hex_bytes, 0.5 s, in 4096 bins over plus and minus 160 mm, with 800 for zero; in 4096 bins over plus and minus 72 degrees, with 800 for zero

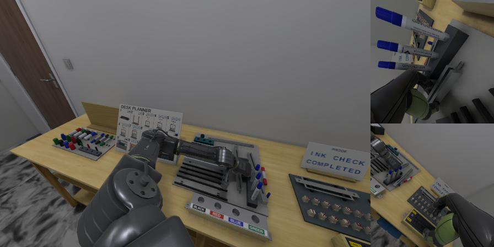R 500 249 15, 0 100 0, 22 0 98, 36, tips 15 21 124, 24 72 125, 6 73 125, -10 40 66, -22 39 60. L 277 589 443, 12 85 51, -97 -1 25, 17, tips 15 -31 124, 23 -63 125, 6 -63 125, -9 -40 61, -21 -40 55. Base. Head 58 33. Camera 617, 0 54 84, 100 0 0

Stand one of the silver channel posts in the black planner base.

800800800800800800A028008008008008008008008008008008008008008008006E680664C7F88037F5FB18008008008008008008008008007F47F37DF7FA8027EC800800800800800
